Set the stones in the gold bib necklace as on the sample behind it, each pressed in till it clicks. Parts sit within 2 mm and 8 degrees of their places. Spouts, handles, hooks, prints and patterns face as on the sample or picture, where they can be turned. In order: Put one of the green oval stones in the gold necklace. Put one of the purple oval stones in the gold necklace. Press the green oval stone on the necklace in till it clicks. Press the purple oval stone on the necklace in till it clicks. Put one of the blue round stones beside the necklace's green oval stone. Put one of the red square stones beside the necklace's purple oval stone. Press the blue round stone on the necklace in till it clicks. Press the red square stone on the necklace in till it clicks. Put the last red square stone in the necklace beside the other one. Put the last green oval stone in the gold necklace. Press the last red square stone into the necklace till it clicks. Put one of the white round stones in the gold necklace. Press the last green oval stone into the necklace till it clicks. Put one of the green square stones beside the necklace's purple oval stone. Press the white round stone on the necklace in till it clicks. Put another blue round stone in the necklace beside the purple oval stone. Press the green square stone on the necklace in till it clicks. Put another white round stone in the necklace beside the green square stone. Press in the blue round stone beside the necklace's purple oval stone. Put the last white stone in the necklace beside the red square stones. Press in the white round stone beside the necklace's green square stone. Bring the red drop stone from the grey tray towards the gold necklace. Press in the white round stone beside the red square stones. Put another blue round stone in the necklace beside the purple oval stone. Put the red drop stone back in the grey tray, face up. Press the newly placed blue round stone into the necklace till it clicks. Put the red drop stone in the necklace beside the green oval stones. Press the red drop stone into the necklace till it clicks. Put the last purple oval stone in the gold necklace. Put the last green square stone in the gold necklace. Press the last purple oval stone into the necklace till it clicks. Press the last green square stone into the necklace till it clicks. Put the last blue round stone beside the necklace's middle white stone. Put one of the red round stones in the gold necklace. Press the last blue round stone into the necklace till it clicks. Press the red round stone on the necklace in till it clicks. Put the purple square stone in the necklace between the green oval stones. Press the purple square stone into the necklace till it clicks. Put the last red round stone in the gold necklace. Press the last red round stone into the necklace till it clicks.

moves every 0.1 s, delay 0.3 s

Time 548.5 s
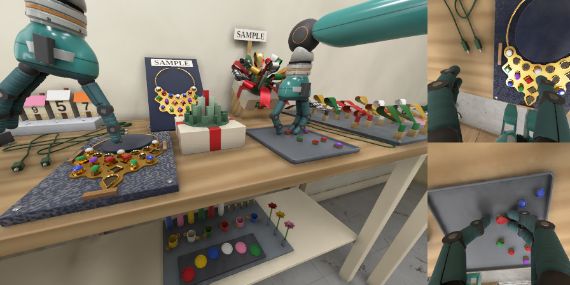C523 R554535359500600500597500523028t500477646i512522647m488522647e601471302 L435518310475597492592526529126t500575646i512426647m488426647e398446263 E484523

Rt500506500i500494500m500494500 L501509500
R501501500500501500500t500506500i500494500m500494500 L500508500
Rt500501500i500494500m500494500 L500506500
Rt500500499i500493499m500493499 L500504500
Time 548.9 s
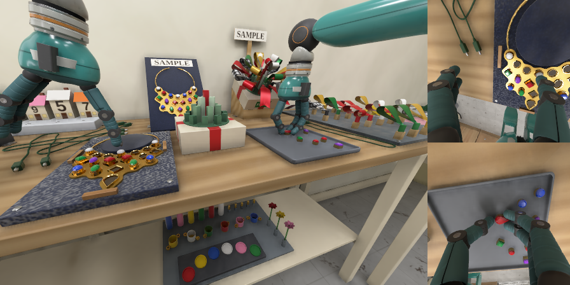C523 R554535359500600500597500523014t500484646i512515647m488515647e601471301 L434521311475597492592526529126t500575646i512426647m488426647e398448263 E484523

Ri500492499m500492499
Rt500504499i500497499m500497499 L499503500
Rt500507498i500497498m500497498
hold
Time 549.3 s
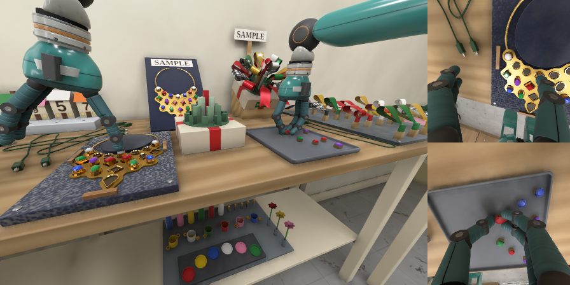C523 R554535359500600500598500522010t500485647i512512648m488511648e602471301 L434523311475597493592526529126t500575646i512426647m488426647e398449264 E484523

Lt500499500
hold
R500500500 L500504500
R500492500500499500500 L498514499
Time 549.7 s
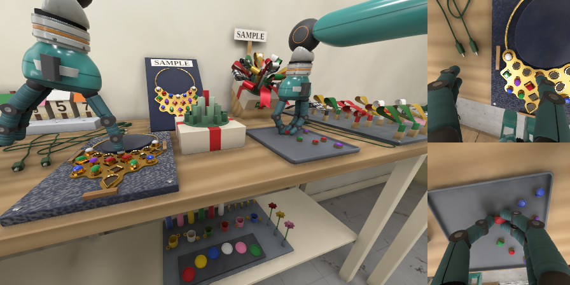C523 R554535359500600500598500522009t500484646i512511647m488510647e602471301 L434523311476597493592525529126t500576645i512426647m488426647e398449263 E484523

R498484499500495500500 L497523498
R489480494500484500500 L496522497
R481482489500472500500 L496519498t500499501
R477486488500466500500 L498510499
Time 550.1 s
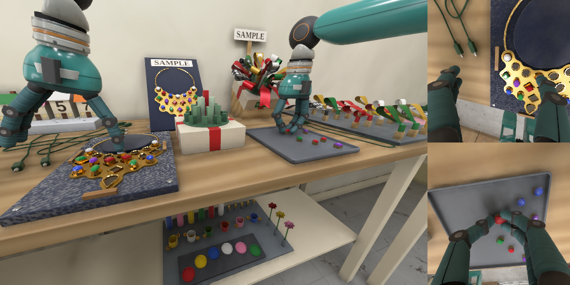C523 R554534358500600500597500523009t500485646i512511647m488511647e602471301 L434524311477597494592524529126t500576645i512426647m488426647e398450263 E484523

R477489487500465500500e496493503 L500500498
R477490486500465500500 L500486496t500498502
R478490485500465500500 L498475492
R477490484500465500500 L494472486e497480491
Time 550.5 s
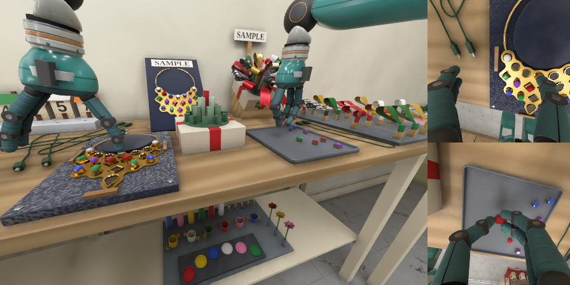C523 R546526353500600500579500561009t500485646i512511647m488511647e601468302 L434525311481598495593520530126t500576645i512426647m488426647e395451262 E484523

R476492484500465500500 L489480479t500500499e489484485
R476494485500465500500 L482490471e479490477
R477496485499465500500 L477498463t500501499e474493471
R477494484500465500500 L476499462
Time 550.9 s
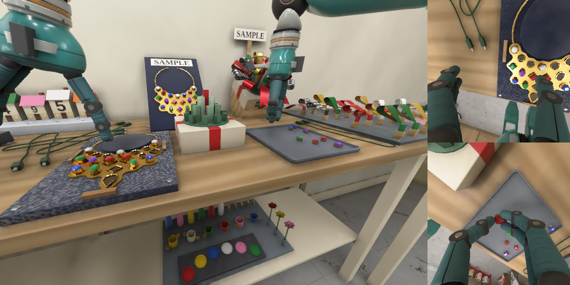C523 R536521346500600500537500593009t500485646i512511647m488511647e598466304 L432515306476597493592525529126t500574646i512426647m488426647e395445260 E484523

R476495484500465500500 L479499464
R476497484500465500500 L483500470
R476498484500465500500 L486500477
R477499485500465500500 L490501485
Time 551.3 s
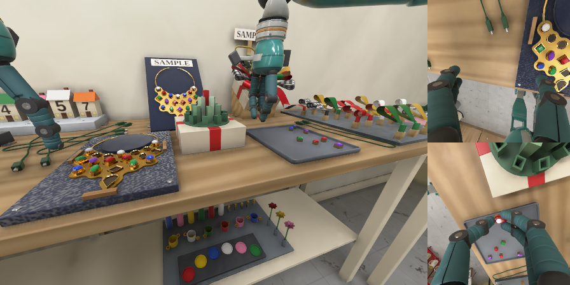C523 R526519339500600500485500599009t500485646i512511647m488511647e594466306 L423514290475597493592526529126t500575645i512426647m488426647e385442248 E484523

R476500485499465500500 L494501490
R476501485499465500500e482499506
R476502484500465500500
R476502484500465500500 L500500500
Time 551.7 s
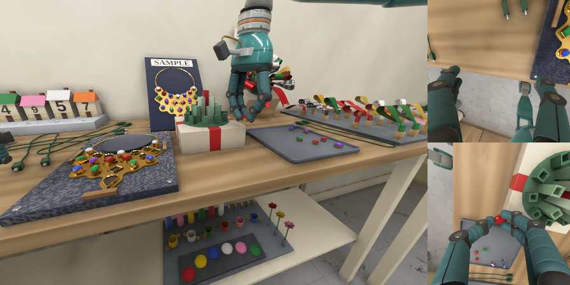C523 R517518333500600500442500581009t500485646i512511647m488511647e587467309 L418514282475597493592526529126t500575645i512426647m488426647e378441238 E484523

R477504484500465500500
R476503485500465500500
R476504485500465500500
R476504485500465500500
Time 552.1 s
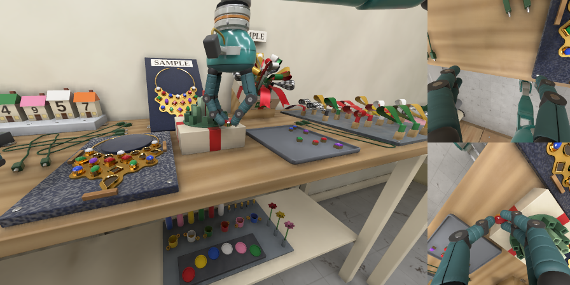C523 R505519325500600500406500534009t500485646i512511647m488511647e579468311 L417514280475597492592526529126t500575645i512426647m488426647e378441237 E484523

R476504484500465500500
R476504484500465500500
R476504485500465501500e478500502
R476504485500465501500
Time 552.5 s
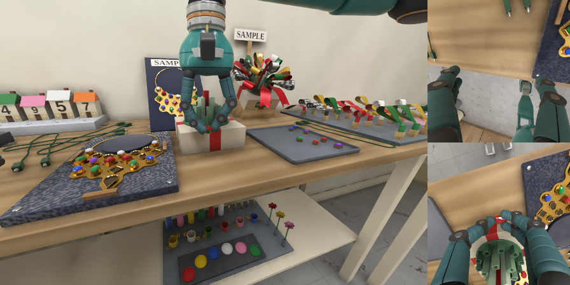C523 R494520319500600500402500482009t500485646i512511647m488511647e570470313 L417514280475597492592526529126t500575645i512426647m488426647e378441237 E484523

R476503484500465500500
R476504484500465500500
R476504485500465500500
R476504485500465500500
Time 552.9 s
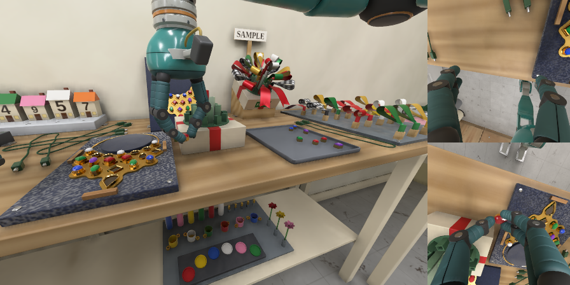C523 R484522312500600500424500434009t500485646i512511647m488511647e560470314 L417514280475597492592526529126t500575645i512426647m488426647e378441237 E484523

R476504485500465500500
R476504484500465501500
R476505484500465501500
R477506485500466500500
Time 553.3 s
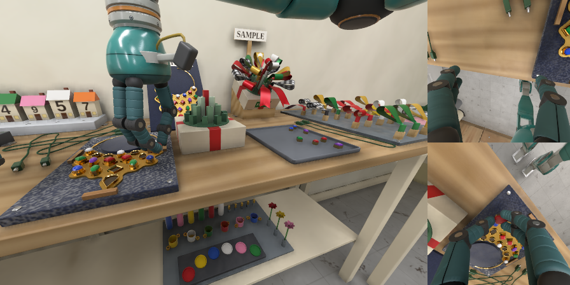C523 R473523305500600500468500405009t500485646i512511647m488511647e549471313 L417514280475597492592526529126t500575645i512426647m488426647e378441237 E484523

R479507486500468500500e478498495
R485506490500476500500e484499496
R491506494500486501500e491502497
R496504497500494501500
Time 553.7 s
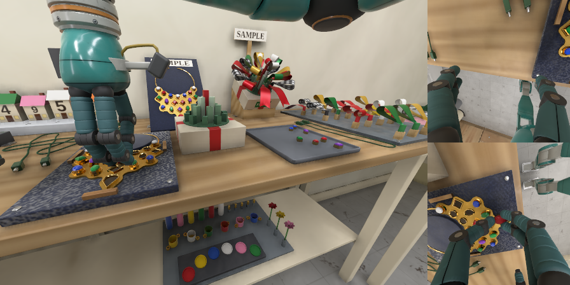C523 R463526298500600500519500402009t500485646i512511647m488511647e538472311 L417514280475597492592526529126t500575645i512426647m488426647e378441237 E484523

hold
hold
R500501501
hold
